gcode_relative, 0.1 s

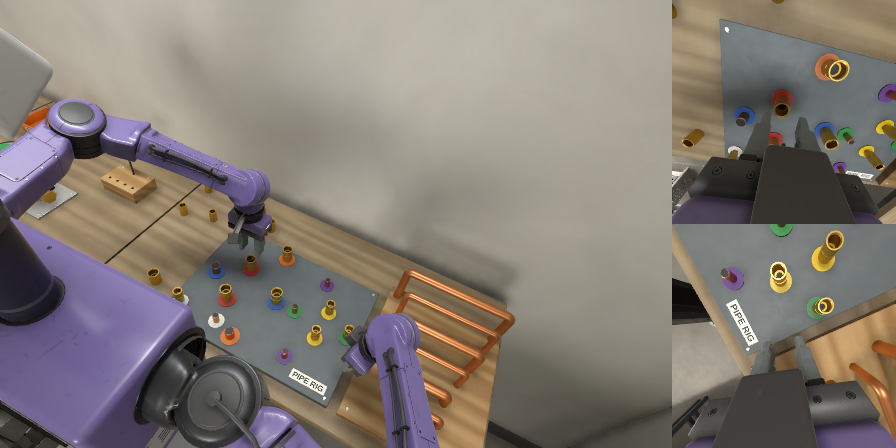R 330 -360 944, 9 28 -96, 96 -29 1, 31. L 474 -18 970, 0 0 -100, 0 -100 0, 36. Base. Camera -39 -369 1741, 66 18 -73, 40 -91 14

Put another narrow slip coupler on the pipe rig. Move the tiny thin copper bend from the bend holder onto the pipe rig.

T1 G91 G1 X-7.1 Y-17.6 Z-0.7 A-1.2 B0.5 C1.4 S31.3
T2 G91 G1 X11.4 Y20.6 Z-4.6
